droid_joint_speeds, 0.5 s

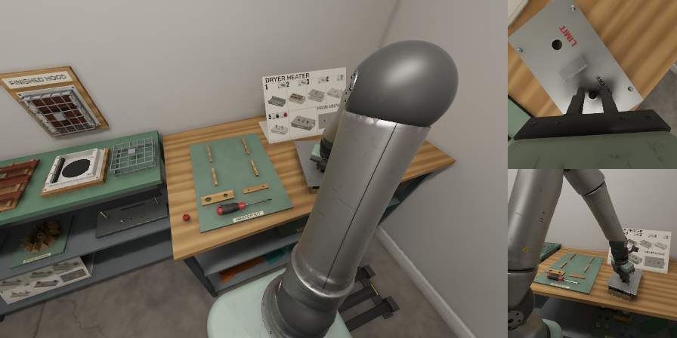R joints 43 17 3 124 -11 19 18, 398 -319 69, 23 -26 -94, -75 -66 0, 30. Torso joints 450. Camera 6 122 640, 63 -24 -74, -35 -94 0

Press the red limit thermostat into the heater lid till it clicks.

[0.00, -0.07, 0.02, 0.02, 0.02, 0.05, -0.02, 0.73, 0.001]
